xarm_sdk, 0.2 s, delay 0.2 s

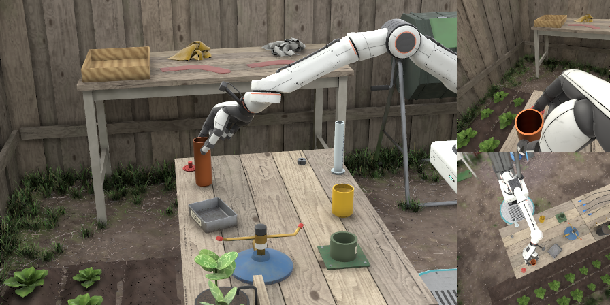R 934 -34 135, 59 10 -80, 16 -99 -1, 31, tips 22 30 177, 22 102 178, 9 62 105, -14 57 94, -30 56 85. Base. Camera 911 1883 890, -3 -92 -38, -100 4 -3
arm.set_servo_cartesian([934.0, -34.1, 135.0, -179.3, -36.5, 9.0])
arm.set_gripper_position(192)
arm.move_thumb(21.7, 29.7, 176.7)
arm.move_index(21.7, 101.6, 178.4)
arm.move_middle(8.6, 61.9, 105.1)
arm.move_ring(-14.1, 56.9, 93.9)
arm.move_little(-29.9, 55.8, 84.5)
base.move(0.0, 0.0, 0.0)

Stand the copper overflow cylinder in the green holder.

arm.set_servo_cartesian([932.5, -34.7, 140.7, -179.4, -36.6, 9.0])
arm.set_gripper_position(86)
arm.move_thumb(23.6, 52.5, 171.4)
arm.move_index(24.8, 78.2, 172.0)
arm.move_middle(8.7, 61.9, 99.0)
arm.move_ring(-14.1, 56.9, 88.4)
arm.move_little(-29.1, 56.4, 79.4)
